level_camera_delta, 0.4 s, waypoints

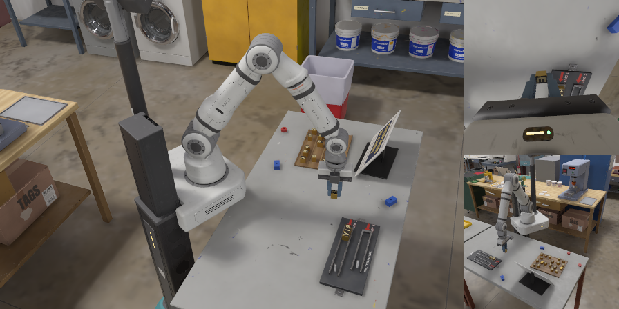R 258 1137 1214, 1 100 0, 97 -1 -25, 21. Base. Camera 1244, -5 61 79, 100 9 0

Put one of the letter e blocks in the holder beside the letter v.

R509515358499518500490 B500500500
